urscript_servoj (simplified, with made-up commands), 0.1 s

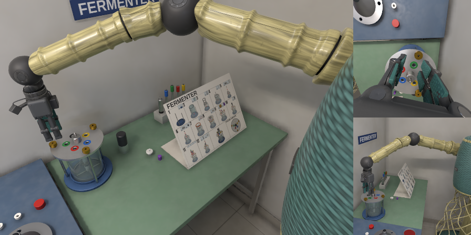R joints 103 -3 52 51 -53 -71 -13, 935 127 263, 0 0 -100, 83 -56 0, 39. Torso joints 750. Base. Camera 208 408 784, 46 -66 -59, -83 -56 -2
servoj([1.8006, -0.0533, 0.9042, 0.8909, -0.9315, -1.2357, -0.2296])
rq_move(165)
set_torso([0.750])
set_base([0.000, 0.000, 0.0000])

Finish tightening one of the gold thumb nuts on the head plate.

servoj([1.7454, -0.0734, 0.9432, 0.8070, -0.9777, -1.2642, -0.5746])
set_base([0.000, 0.000, -0.0001])
